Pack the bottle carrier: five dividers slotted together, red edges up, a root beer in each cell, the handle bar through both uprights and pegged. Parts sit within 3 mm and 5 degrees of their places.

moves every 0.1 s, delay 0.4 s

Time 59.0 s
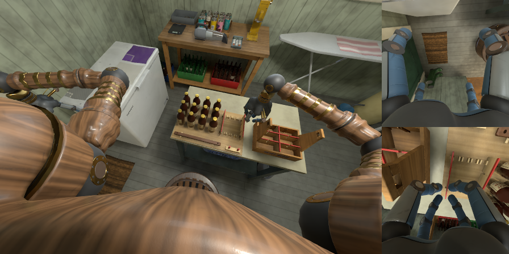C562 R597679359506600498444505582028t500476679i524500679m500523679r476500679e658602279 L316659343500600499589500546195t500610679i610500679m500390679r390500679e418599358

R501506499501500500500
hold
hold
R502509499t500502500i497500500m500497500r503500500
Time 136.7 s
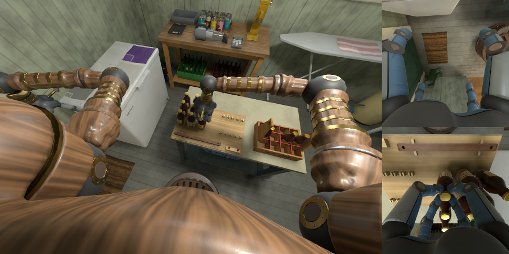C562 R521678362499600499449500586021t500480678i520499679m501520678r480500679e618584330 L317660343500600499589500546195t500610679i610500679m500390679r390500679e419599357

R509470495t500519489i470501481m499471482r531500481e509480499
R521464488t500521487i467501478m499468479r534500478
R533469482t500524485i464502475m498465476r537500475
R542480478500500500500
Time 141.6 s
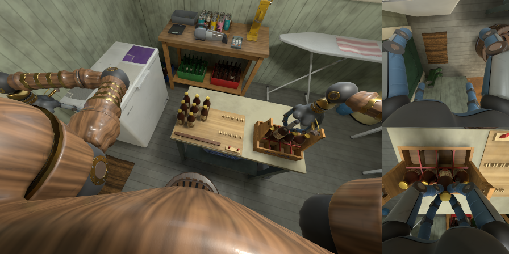C562 R644665338499600500448499586020t500481678i519500678m501520678r480500679e676562242 L316659343500600499589500546195t500610679i610500679m500390679r390500679e418599358

R499516499e499511505
R499512499e499508505
R499506498
hold
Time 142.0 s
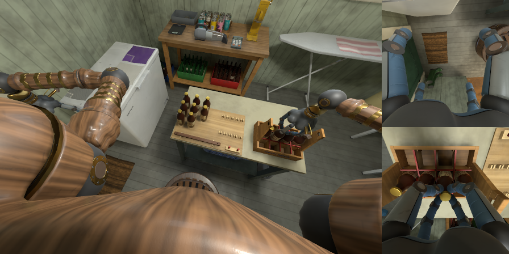C562 R644674337499600500448499586020t500481678i519500678m501520678r480500679e675568243 L316659343500600499589500546195t500610679i610500679m500390679r390500679e418599358

hold
hold
R500502499t500517490i472503483m497472483r528499483
Rt500506497i490501495m499490495r510499495
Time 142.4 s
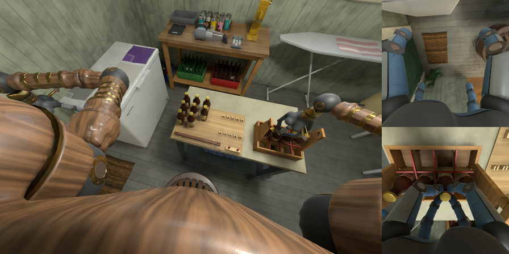C562 R644678338499600501448499586020t500481678i519500678m501520678r480500679e675570244 L316659343500600499589500546195t500610679i610500679m500390679r390500679e418599358

R500501499t500499500i501500500m500501500r499500500
Rt500499500i501500500m500501500r499500500
Rt500499500i501500500m500501500r499500500
Rt500498499i501500499m500502499r498500499
Rt500494499i506500499m500505499r494500499
Rt500490500i510500500m499509500r490500500
Rt500493501r493500500
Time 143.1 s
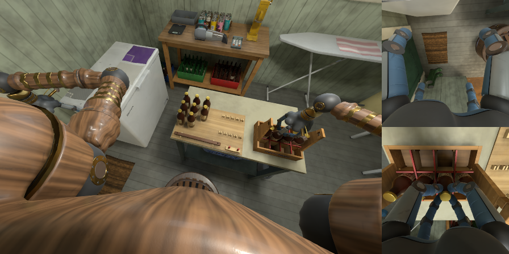C562 R644678338499600501448499586024t500478678i522500679m501522679r478500679e675570244 L316660344500600499589500546195t500610679i610500679m500390679r390500679e418599358

R500499499t500497501i505500501m500504501
Ri501500500r499500500
hold
hold
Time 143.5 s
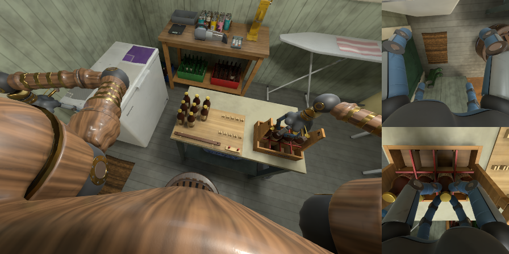C562 R644678337499600501448499586038t500470678i529500678m500528678r471500678e675570244 L316659343500600499589500546195t500610679i610500679m500390679r390500679e418599358

hold
R500496499
R500487499
R499476499
R497463500500500501500e501479500
R495454502499500501500e501474503
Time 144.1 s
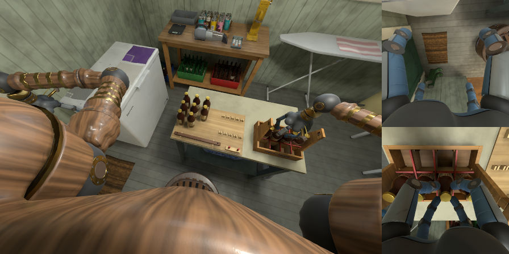C562 R644678338499600501448499586042t500469679i531500679m500531679r469500678e675570244 L316659343500600499589500546195t500610679i610500679m500390679r390500679e418599358

R491451505498500502500e499475509
R484455510498500503500e499478513
R473467517498500503500e497486526
R463481523498500503500e495496538
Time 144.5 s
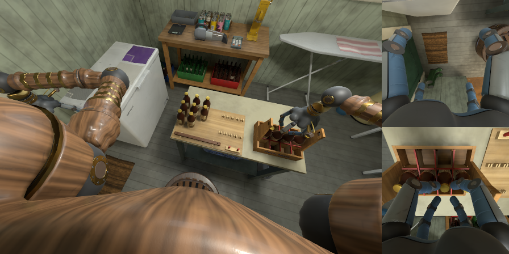C562 R643663338498600500448499586042t500469679i531500679m500531679r469500678e676561243 L316659343500600499589500546195t500610679i610500679m500390679r390500679e418599358

R458493526498500503500e493502544
R456500526e491505546
R456503526499500502500e489509546
R456503525499500503500e487510545
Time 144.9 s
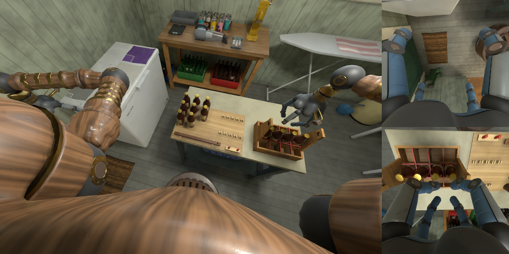C562 R634648344495600498449499586042t500469679i531500679m500531679r469500678e675554248 L316660344500600499589500546195t500610679i610500679m500390679r390500679e418599358

R456505525499500503500e485513544
R457506526499500502500e483511544
R457507526499500502500e481511544
R457507525500500502500e478512543
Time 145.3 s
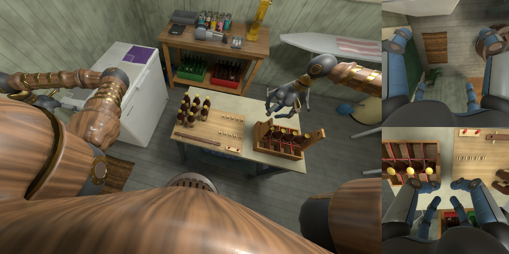C562 R612649357491599495449500586042t500469679i531500679m500531679r469500678e670557271 L316660343500600499589500546195t500610679i610500679m500390679r390500679e418599358

R458509524500500503500e477514540
R458508525499500503500e475515539
R458507525e473513538
R457508525500500502500e471512537
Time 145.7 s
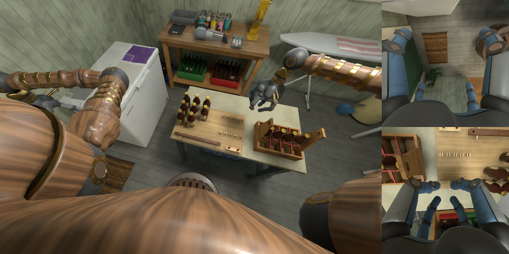C562 R593652368489599493449500586042t500469679i531500679m500531679r469500678e661561290 L316659343500600499589500546195t500610679i610500679m500390679r390500679e418599357

R457508526500501503500e468512537
R458508525499500502500e467514534
R459507525500500502500e465513533
R458507525500500502500e463513531
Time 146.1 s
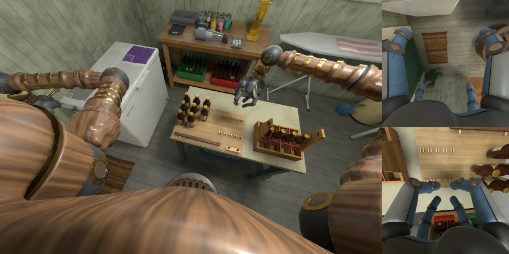C562 R573656380485598491449501586042t500469679i531500679m500531679r469500678e649566307 L316660343500600499589500546195t500610679i610500679m500390679r390500679e418599357

R458508525500500503500e461513530
R458509524500500503500e460511528
R461513521500501502500
R466517517
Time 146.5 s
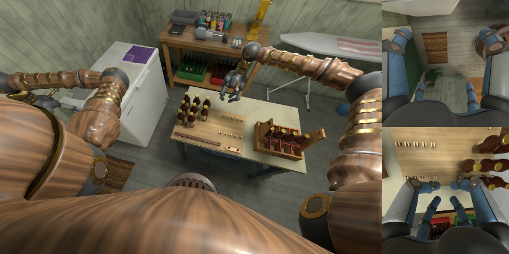C562 R554660391482598488449501586042t500469679i531500679m500531679r469500678e634572321 L316660343500600499589500546195t500610679i610500679m500390679r390500679e419599357

R478519509501500501500
R490517501
R499509499
R501502498
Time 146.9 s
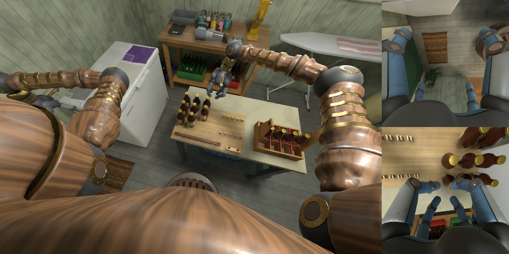C562 R538664400480597487449501586042t500469679i531500679m500531679r469500678e621575330 L317659343500600499589500546195t500610679i610500679m500390679r390500679e419599357

hold
hold
hold
hold
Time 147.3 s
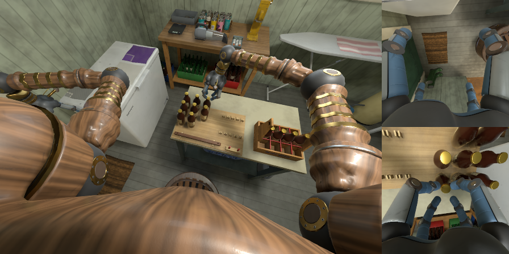C562 R533670402479597487449501586042t500469679i531500679m500531679r469500678e614580332 L317659343500600499589500546195t500610679i610500679m500390679r390500679e419599357

R502499498
hold
hold
hold
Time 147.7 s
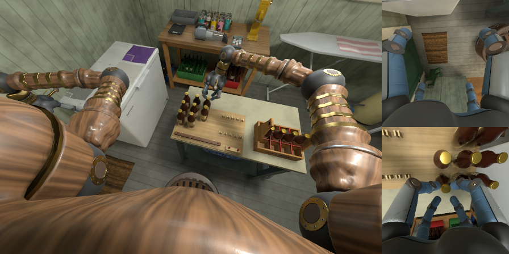C562 R533670402479597487449500586042t500469679i531500679m500531679r469500678e615580332 L317659343500600499589500546195t500610679i610500679m500390679r390500679e419599357

R498510497t500502500i498500500m500497500r502500500e493504503
R496520495t500504500i495500500m500495500r504500500e491509503
R496517496t500504500m500495500
R499509498500500500500t500504500i495500500m500495500r504500500
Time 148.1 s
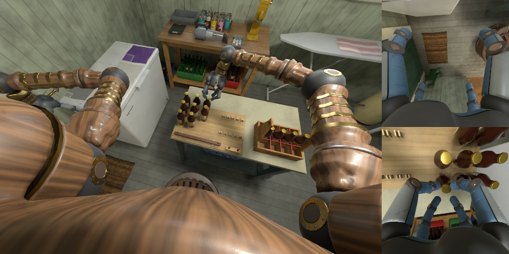C562 R533670402479597487449500586042t500469679i531500679m500531679r469500678e615580332 L317659343500600499589500546195t500610679i610500679m500390679r390500679e419599357

R501503498t500504500i495500500m500495500r504500500
Rt500504500i495500500m500494500r504500500
Rt500504500i495500500m500494500r504500500
Rt500504500i495500500m500499499r504500500
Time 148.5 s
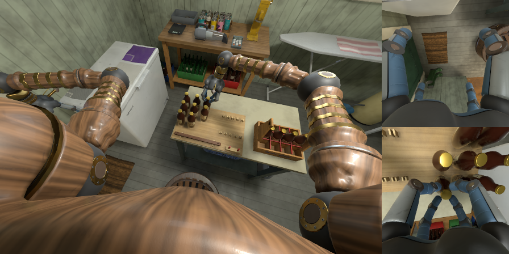C562 R532677401479597487449501586032t500474679i526500679m500526679r473500679e613583332 L317659343500600499589500546195t500610679i610500679m500390679r390500679e419599357

Rt500504500i500501500r505500500
Rt500501499i497501498m500496498r501500499
Rt500509495i483500491m500481491r514500492
Rt500516490i472500483m499470483r524500484
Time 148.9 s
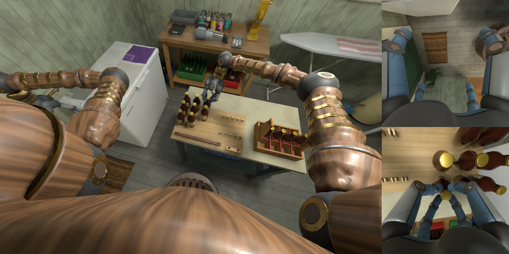C562 R532678401479597487449500586024t500478679i522499679m500522680r477500679e613583332 L317659343500600499589500546195t500610679i610500679m500390679r390500679e419599357

Rt500517490i473500483m500471483r525500484
R500497498i474501484m500473484r524501485
R501487498r524501486
R504475498t500518490i473501483m501472483r526501485
R515466495500497500500t500520487i470500480m501468479r529501481
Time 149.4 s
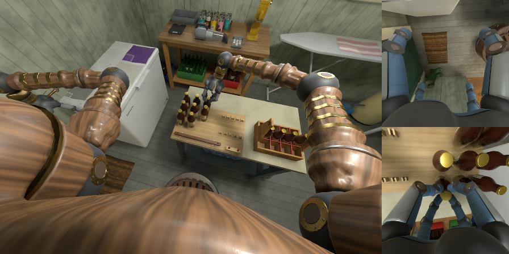C562 R532678401479597487449501586020t500480678i520499678m500520679r479499678e613583332 L317659343500600499589500546195t500610679i610500679m500390679r390500679e419599357

R528464490501493500500t500522486i467500477m501465476r532501478e520479493
R541473486501490500500t500523485i465500476m501464475r534501476e527482487
R547484483501489499500e528491483
R550489482501488499500i466500476e528495481
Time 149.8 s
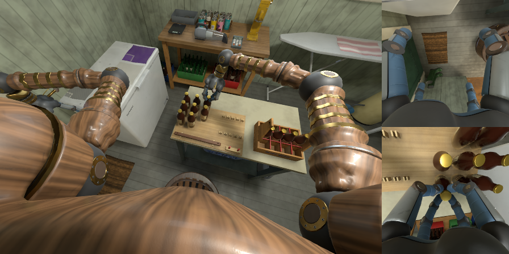C562 R533671400479597487449500586020t500480678i520500678m500520679r479499678e617579331 L317659343500600499589500546195t500610679i610500679m500390679r390500679e419599357

R550489482500488499500e527493480
R549490482500488499500e526492479
R549490482500488499500e523491481
R550489482500488499500e522492480
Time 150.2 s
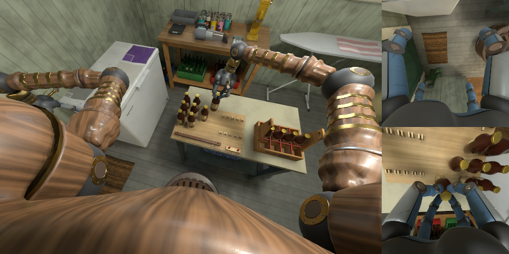C562 R551662394482598487436499577019t500481678i519500678m500520679r479499678e631573323 L317660343500600499589500546195t500610679i610500679m500390679r390500679e419599357

R550489482500488499500e522493478
R549489483500488499500e520492478
R549490482500488499500e518493479
R549489483500488500500e517492479
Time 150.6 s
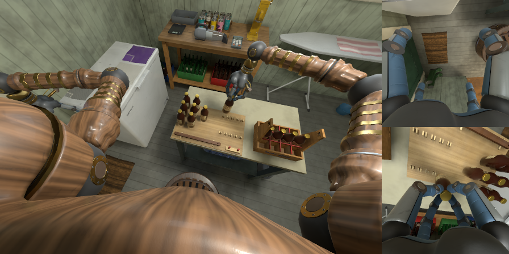C562 R573658387486598485423499564019t500481678i519500678m500520679r479499678e644569312 L316659343500600499589500546195t500610679i610500679m500390679r390500679e418599357

R549490482500488500500m502464475r534502476e516491479
R549489482500488499500e515493478
R549489483500488499500e513492480
R549491482499490499500e512493480
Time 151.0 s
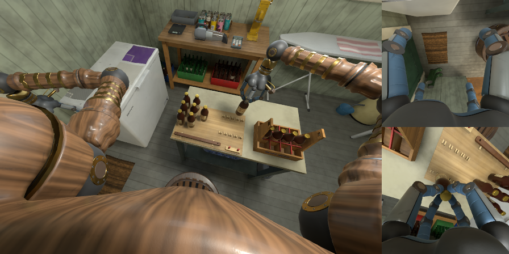C562 R595655380490598483412499548019t500481678i519500678m500520679r479499678e654566300 L316660343500600499589500546195t500610679i610500679m500390679r390500679e418599357

R549493481499492499500e512495478
R549495480500495499500e512495476
R548498478500497499500e512498475
R548499477e510499477
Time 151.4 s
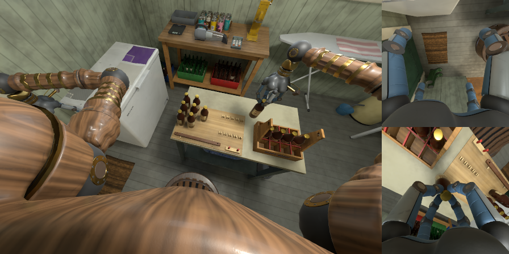C562 R617651373494598482405500531019t500481678i519500678m500520679r479500678e662562289 L316660343500600499589500546195t500610679i610500679m500390679r390500679e418599357

R548499477e509498477
R548500478e508499477
R547500478e507501479
R547500478e506502480
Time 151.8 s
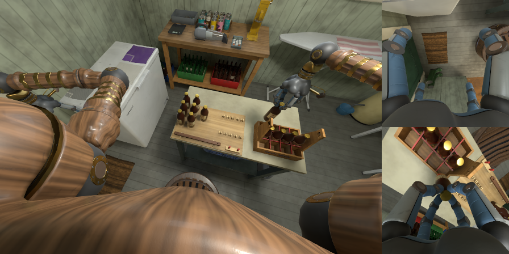C562 R638650364495598481403500524019t500481678i519500678m500520679r479500678e668560276 L316659343500600499589500546195t500610679i610500679m500390679r390500679e418599357

R547500478e505501483
R545503479e503502486
R540507481i466499477m503464475r534503476e503503490
R526512487e501506496
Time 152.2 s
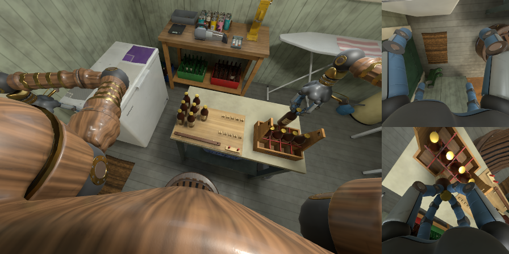C562 R657651356495598481403500524019t500481678i519500678m500520679r479500678e671560267 L316659343500600499589500546195t500610679i610500679m500390679r390500679e418599357

R511513494
R502508498
hold
hold
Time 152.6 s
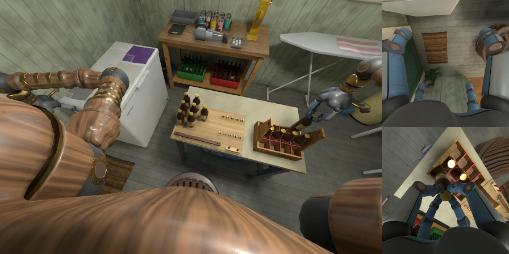C562 R679653347495598481403500525019t500481678i519500678m500520679r480500678e673561258 L316659343500600499589500546195t500610679i610500679m500390679r390500679e418599358

hold
hold
hold
R498497500
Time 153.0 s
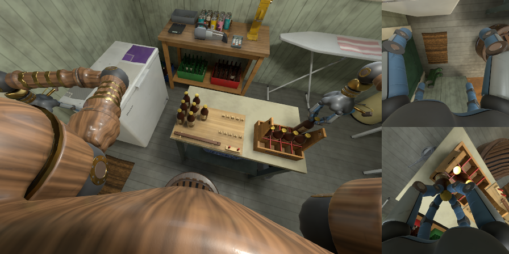C562 R681656346496598481403500524019t500481678i519499678m500520679r480500678e673562258 L316658343500600499589500546195t500610679i610500679m500390679r390500679e418598358

hold
R498497499
hold
hold
hold
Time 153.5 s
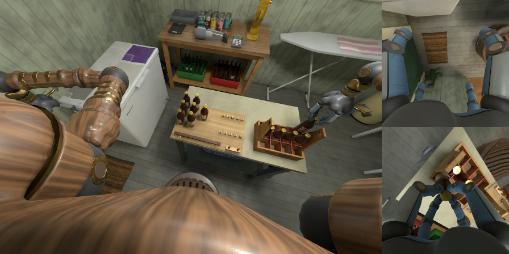C562 R680656346496598481403501524019t500481678i519499678m500520679r480500678e673562258 L316658343500600499589500546195t500610679i610500679m500390679r390500679e418598358

R499504497
R498510495
R499515495
R499518497
